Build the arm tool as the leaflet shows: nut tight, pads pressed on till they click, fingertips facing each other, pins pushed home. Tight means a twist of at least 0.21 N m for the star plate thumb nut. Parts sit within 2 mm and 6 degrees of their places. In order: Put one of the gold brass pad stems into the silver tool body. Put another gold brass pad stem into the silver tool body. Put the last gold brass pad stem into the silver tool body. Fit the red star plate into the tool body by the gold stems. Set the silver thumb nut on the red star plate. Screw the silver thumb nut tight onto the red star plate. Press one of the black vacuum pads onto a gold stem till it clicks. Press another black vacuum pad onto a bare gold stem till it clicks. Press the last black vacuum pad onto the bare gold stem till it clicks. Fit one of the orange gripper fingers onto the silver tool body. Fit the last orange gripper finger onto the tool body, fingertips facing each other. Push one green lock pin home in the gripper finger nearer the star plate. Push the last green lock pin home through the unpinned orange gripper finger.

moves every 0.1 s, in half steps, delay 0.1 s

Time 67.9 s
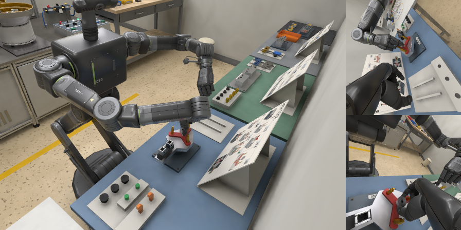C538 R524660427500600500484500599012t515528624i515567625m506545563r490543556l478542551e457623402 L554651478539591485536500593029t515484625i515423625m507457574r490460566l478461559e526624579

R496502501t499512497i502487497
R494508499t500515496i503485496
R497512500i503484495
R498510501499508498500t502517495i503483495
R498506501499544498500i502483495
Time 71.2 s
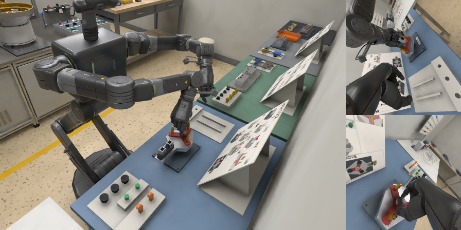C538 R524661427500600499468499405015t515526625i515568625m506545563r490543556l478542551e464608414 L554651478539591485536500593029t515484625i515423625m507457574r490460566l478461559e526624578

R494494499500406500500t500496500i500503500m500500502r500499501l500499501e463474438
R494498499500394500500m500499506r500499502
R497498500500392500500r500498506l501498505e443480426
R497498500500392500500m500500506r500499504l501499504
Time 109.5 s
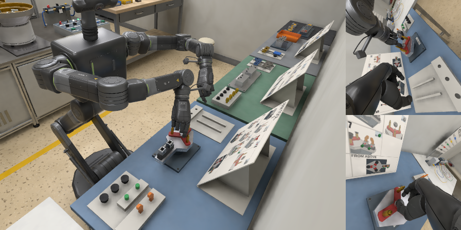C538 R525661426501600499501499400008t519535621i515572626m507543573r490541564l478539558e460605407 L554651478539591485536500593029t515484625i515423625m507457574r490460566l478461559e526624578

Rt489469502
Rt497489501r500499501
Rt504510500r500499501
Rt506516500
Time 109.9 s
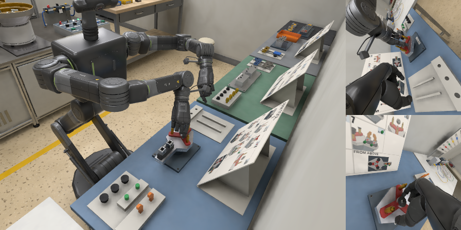C538 R525663428500600499503499400035t509507625i515572626m507543574r490541565l479539559e460606407 L555651478539591485536500593029t515484625i515423625m507457574r490460566l478461559e526624579

hold
hold
Rt501502500
R497492500502494499500
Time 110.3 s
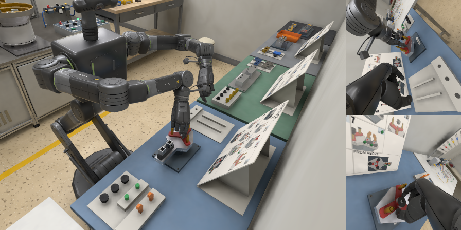C538 R524663428500600500503500400021t514521624i515572626m507543574r490540566l479539559e460606407 L554651478539591485536500593029t515484625i515423625m507457574r490460566l478461559e526624579

R497484500502484499500
R499482498500462500500
R497490500500438500500
R496496498500422500500
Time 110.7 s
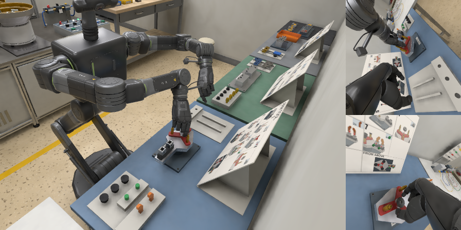C538 R525661428500600500522500402021t515522625i515572626m507543574r490540566l479539559e458604404 L554651478539591485536500593029t515484625i515423625m507457574r490460566l478461559e526624578

R496498498500416500500e454490442
R497496500500418500500
R497498500502418499500e450498448
R497502500502428499500
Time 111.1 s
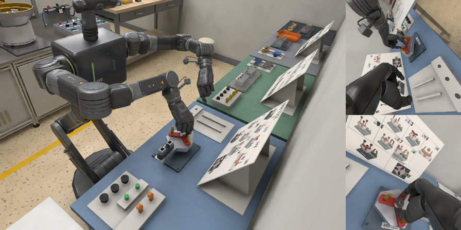C538 R525661428499600499573500432021t515522625i515572626m507543574r490540566l479539559e449602393 L554651478539591485536500593029t515484625i515423625m507457574r490460566l478461559e526624578

R497510500502446499500
R497514500502468499500
R497508500
R497502500500498500500
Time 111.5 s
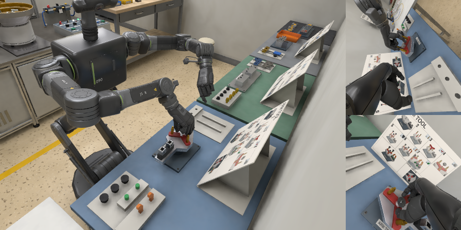C538 R525663427500600500592500460021t515522625i515572626m507543574r490540566l479539559e442604386 L554651478539591485536500593029t515484625i515423625m507457574r490460566l478461559e526624579

R497500500500500500500
R497498500t500504500i500495500
Rt500505500i500493500
Rt500505500i500493500
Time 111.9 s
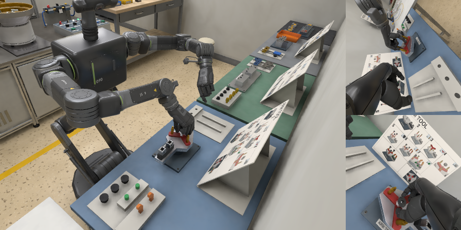C538 R525663428500600500592500460018t515524625i515569626m507543574r490540566l479539559e442604385 L554651478539591485536500593029t515484625i515423625m507457574r490460566l478461559e526624579

R497498500t500505500i500498499
Rt500508498i501489497
Rt502521493i504476492m500500497r500500497l500500498
Rt504533487i506465485
Rt504535485i507464483m500500497r500500497l501500497
R496498498500506500500t503531488i505468486m500500497r500500497
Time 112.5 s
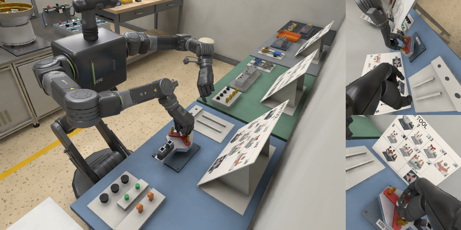C538 R525663428500600500592500460012t515527624i516565626m507544572r490540564l479539558e442604385 L554651478539591485536500593029t515484625i515423625m507457574r490460566l478461559e526624579

R496498498500528500500t503533486i506466484m500500497l501501497
R496498498500550500500t504534485i507465483m500500497r500500497e531494529
R495498497500562500500m500500497l500500498
R493498495498564501500m500500497r500501497l500500498
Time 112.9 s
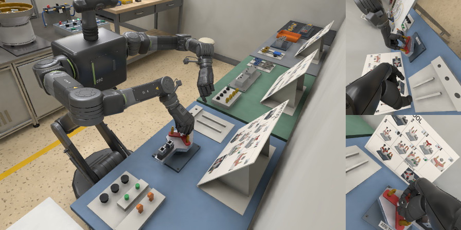C538 R525663428500600500584500445011t513529624i516565625m507544568r490540560l479540555e445604388 L554651478539591485536500593029t515484625i515423625m507457574r490460566l478461559e526624579

R493498495498566501500e542500546
R496496498500560500500t509534486m500500497r500501498l500501498e538498544
R494496499500536500500
R493496498498514501500t514534486m500501498r499501499l500501499
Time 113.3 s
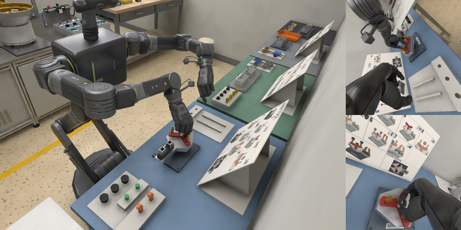C538 R525663428501600500552500415010t508529623i516564625m507544565r490541558l479540552e452604396 L554651478539591485536500593029t515484625i515423625m507457574r490460566l478461559e526624578

hold
Rt516534485i505467484r500501499l500501499
R494496499500506500500
R494496499500520500500
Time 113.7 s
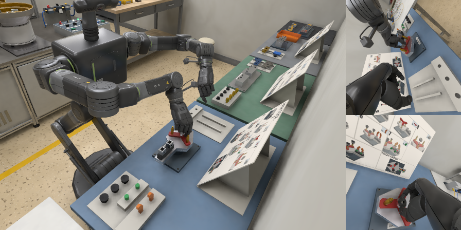C538 R525663428500600500547500412010t508529623i517564625m507545563r490542557l478541551e453604397 L554651478539591485536500593029t515484625i515423625m507457574r490460566l478461559e526624579

R494498499501532502500t517534485r500501499
R494498499501524502500
hold
R494496502500504500500t520534485i504467484
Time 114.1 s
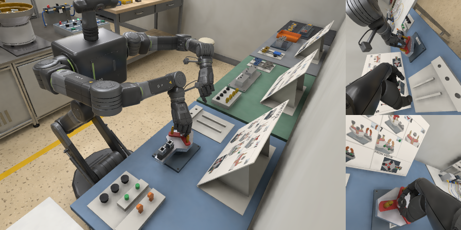C538 R525663427500600500534500406010t507529623i518563625m507545563r490543556l478542551e456605400 L554651478539591485536500593029t515484625i515423625m507457574r490460566l478461559e526624579

hold
Rt521535484
R496496501501506502500
R496498501501516502500
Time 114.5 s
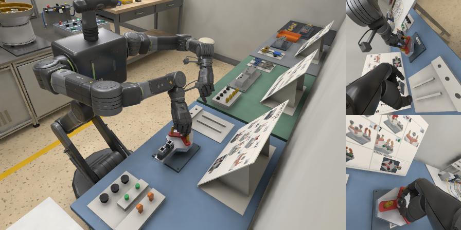C538 R525663427501600500533499406010t507529623i518564625m507545563r490543556l478542551e456605400 L554651478539591485536500593029t515484625i515423625m507457574r490460566l478461559e526624579

R496498501500522500500t522535483
R494496502500518500500
hold
hold
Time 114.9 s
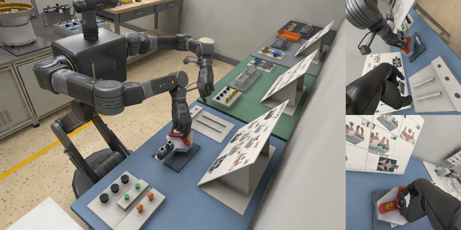C538 R525663427501600499524499403010t507530623i518564625m507545563r490543556l478542551e457605402 L554651478539591485536500593029t515484625i515423625m507457574r490460566l478461559e526624579

hold
Rt516526491i502475490
R496494501t506508499i500492498
Rt500499500i499501500
R496492501t500498500i499501500
R496484501t501498500i499502500
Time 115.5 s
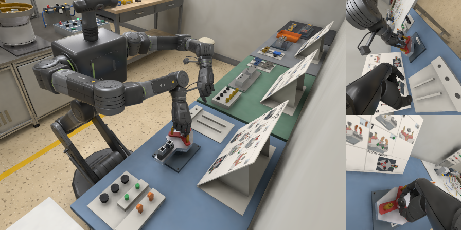C538 R525663427500600500523500403011t506528623i519565626m507545563r490543556l478542551e457605403 L554651478539591485536500593029t515484625i515423625m507457574r490460566l478461559e526624579

R494474499t501500500i500499500
R492460496500498500500t501496500i500502499m500500501r500500501
R486452489498494501500t504492501i499507500m500499505r500499502l500499501e487468490
R469456471497486503500t506493501i498506500m500500506r500498506l500498505e471464470
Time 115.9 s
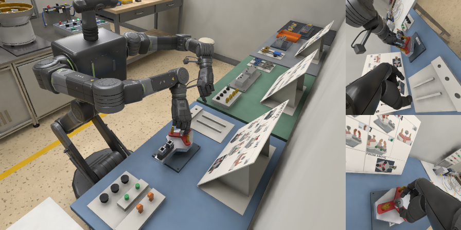C538 R524658427500600500523500403014t507527623i518567626m507545563r490543556l478542551e457603402 L554651478539591485536500593029t515484625i515423625m507457574r490460566l478461559e526624579

R451470452497480505500i497504500m500500506r500499504l500499504
R433486436493472508500t503499501m499500506r500499506l501499506
R423494426491466508500t502500500m499499505r500499505
R417496423491462508500l501499504e406488422
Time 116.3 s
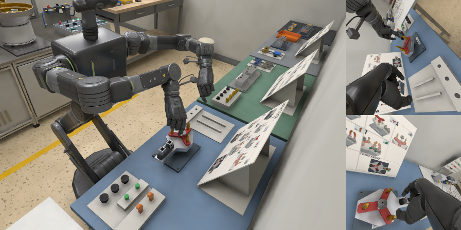C538 R515652418497600496536498407024t513520624i515573626m506544571r490541561l478540556e447598392 L554651478539591485536500593029t515484625i515423625m507457574r490460566l478461559e526623578

R416498424492464509500e397488429
R416498424492464509500r500500501l500500501e388494434
R418502424492464509500e385504444
R418508424492462509500e379510451
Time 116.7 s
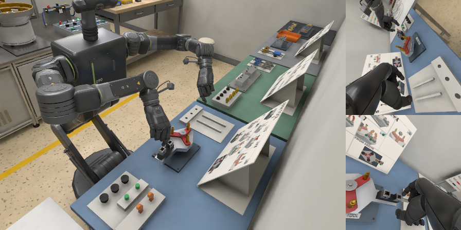C538 R498652402493599488560495420023t514520624i515574625m506543574r490540565l479539559e426596377 L554651478539591485536500593029t515484625i515423625m507457574r490460566l478461559e526624579

R420518426492462509500e376518461
R421526428491464508500e372526469
R422538429491464508500e373536479
R422542429491464508500e369538490
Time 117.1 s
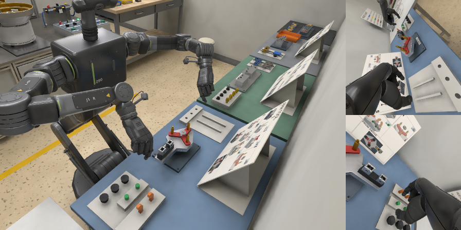C538 R482656386492598480579494439023t514520624i515574625m506543574r490540566l479539560e400599368 L554651478539591485536500593029t515484625i515423625m507457574r490460566l478461559e526624579

R422540429492464509500e372538503
R422542429492464509500e371534512
R428542433492464506500
R435544442492466506500
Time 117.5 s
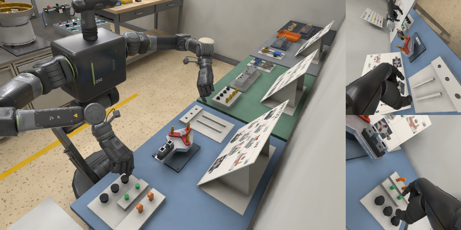C538 R466665371492596472593497462023t514520624i515574625m506543574r490540566l479539560e373607368 L554651478539591485536500593029t515484625i515423625m507457574r490460566l478461559e526624579

R448546455492470506500
R467538472494478505500
R483528485497488503500
R496514495498494501500
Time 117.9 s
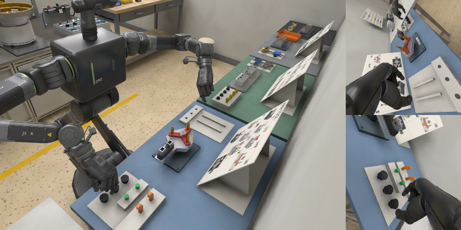C538 R455674361495594466599499483023t514520624i515574625m506543574r490540566l479539560e357613372 L554651478539591485536500593029t515484625i515423625m507457574r490460566l478461559e526624579

hold
hold
hold
hold
hold
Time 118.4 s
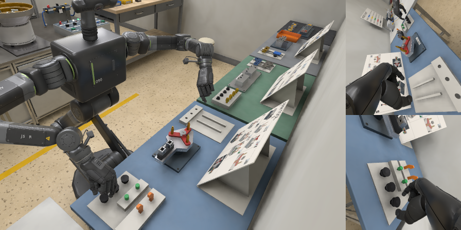C538 R455676360495594465599500486023t514520624i515574625m506543574r490540566l479539560e357613373 L554651478539591485536500593029t515484625i515423625m507457574r490460566l478461559e526624579

hold
R501498502
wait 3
R500506500
R500516500
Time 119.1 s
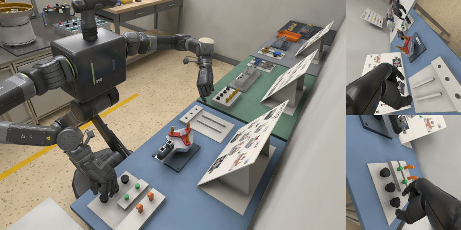C538 R455676360495594465599500486023t514520624i515574625m506543574r490540566l479539560e357613372 L554651478539591485536500593029t515484625i515423625m507457574r490460566l478461559e526624579

R499524498
R499526498t501502500i500497500
R502520499t501504500i500495500
R500512500i500495500
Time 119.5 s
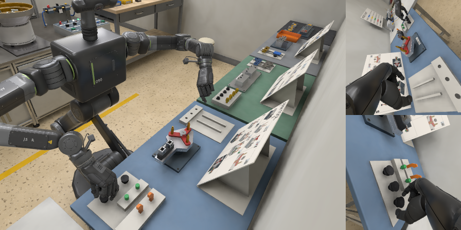C538 R455681360495594465599500486022t515521624i515573626m506543574r490540566l479539560e358614372 L554651478539591485536500593029t515484625i515423625m507457574r490460566l478461559e526624579

Rt500504500i500495500
R498500501t500503500i500494500
Rt500503500i500494500
Rt500503500i500494500
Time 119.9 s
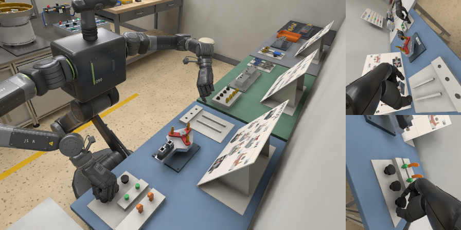C538 R455682360495594465599500486015t515525624i515567626m506543574r490540566l479539560e358614372 L554651478539591485536500593029t515484625i515423625m507457574r490460566l478461559e526624579

Rt500502500i500496499
Rt500506499i501493498m500500499r500500498l500500499
Rt501511497i502489496m501500497r500500497l501500497
hold
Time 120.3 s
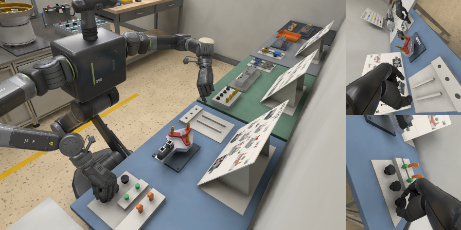C538 R455682360495594465599500486013t515525624i515565626m506543573r490540565l479539559e358614372 L554651478539591485536500593029t515484625i515423625m507457574r490460566l478461559e526624579

Rt501512497i501488497m500500497r500500497l501500497
R501490502m500500497r500500497
R503476503m500500497l500500498
R505454506m500500497r499500497l500500498
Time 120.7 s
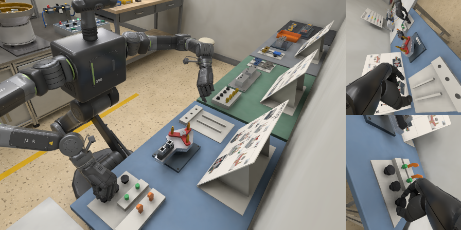C538 R455681360495594465599500486012t515527624i515564626m507543569r491540561l479539555e358614372 L554651478539591485536500593029t515484625i515423625m507457574r490460566l478461559e526624579

R511436514
R528426529m500500497r500501497l500501498
R545428546e547470482
R559438560e572462478
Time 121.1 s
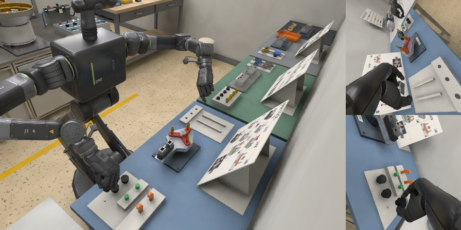C538 R459668364495594465599500486012t515527624i515564626m507543566r490540558l479540553e359612371 L554650478539591485536500593029t515484625i515423625m507457574r490460566l478461559e526624579

R568444568m500501498r499501499l500501499e590458481
R572448573e597458483
R572450573e601456491
R572448573m500501499r500501499l500501499e605454500
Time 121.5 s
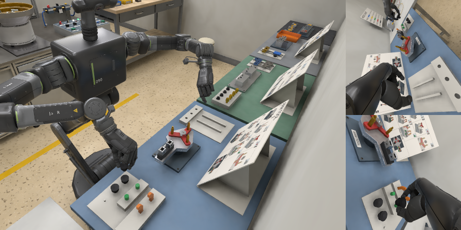C538 R473657378495594465599500486012t515527624i515564626m507544563r490541557l478541552e377604367 L554651478539591485536500593029t515484625i515423625m507457574r490460566l478461559e526624579

R570452574e606458507
R570458574e605460515
R574466576e606460523
R576478578
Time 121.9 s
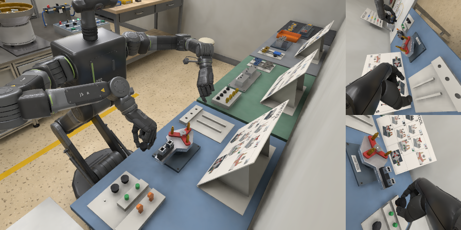C538 R489648394495594465599500485013t515527624i515564626m507545563r490542556l478542551e399594369 L554651478539591485536500593029t515484625i515423625m507457574r490460566l478461559e526624579

R575490581
R577496582
R577498579e600488550
R577498579e597488560
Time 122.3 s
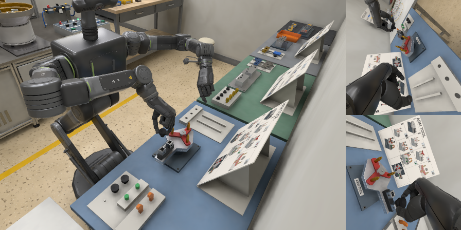C538 R505646411495594465599500485013t515527624i515564626m507545563r490542556l478542551e422590377 L554651478539591485536500593029t515484625i515423625m507457574r490460566l478461559e526624579

R574498579e591492565
R574498579
R572500576
R561508563
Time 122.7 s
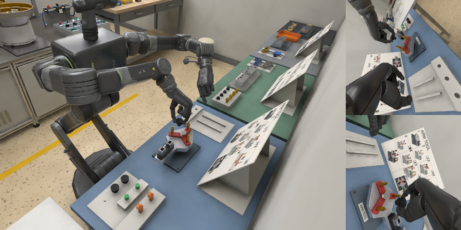C538 R522646427494593465599501485013t515527624i515564626m507545563r490542556l478542551e442588390 L554651478539591485536500593029t515484625i515423625m507457574r490460566l478461559e526624579

R549514551t500511498r500501500
R528518531
R513516516
R503510503
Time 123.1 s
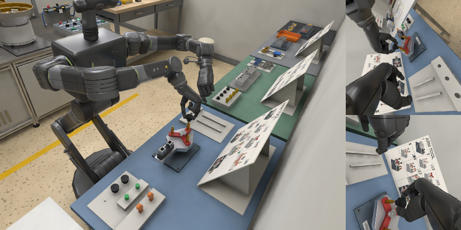C538 R531649437494593465599500485013t515526624i515564626m507545563r490543556l478542551e453592401 L554651478539591485536500593029t515484625i515423625m507457574r490460566l478461559e526624578

R498502501
hold
hold
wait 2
R496498498
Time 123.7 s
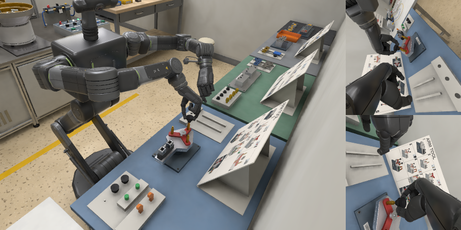C538 R532650437495593465599500486014t515526624i515564626m507545563r490543556l478542551e454593402 L554651478539591485536500593029t515484625i515423625m507457574r490460566l478461559e526624578

R493498498
hold
R496496498
Re500494503
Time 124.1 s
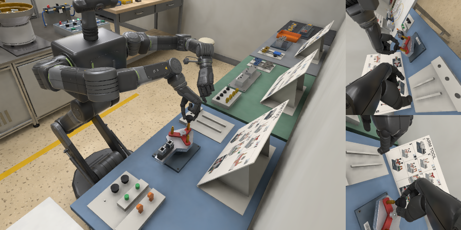C538 R531650437495593465599500486014t515526624i515564626m507545563r490543556l478542551e453593401 L554651478539591485536500593029t515484625i515423625m507457574r490460566l478461559e526624578

hold
hold
R499500498501500502500
R500502497
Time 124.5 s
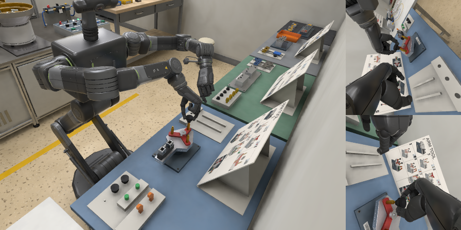C538 R531650437495594465599500486014t515526624i515564626m507545563r490543556l478542551e453592401 L554651478539591485536500593029t515484625i515423625m507457574r490460566l478461559e526624578

R499502498
R497502500
R497504500
R497506500
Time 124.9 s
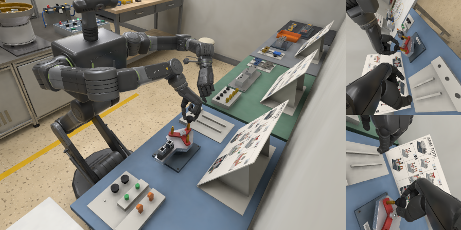C538 R531651437494594465599501486014t515526624i515564626m507545563r490543556l478542551e453592402 L554651478539591485536500593029t515484625i515423625m507457574r490460566l478461559e526624578

R497506500
R497504500
hold
hold
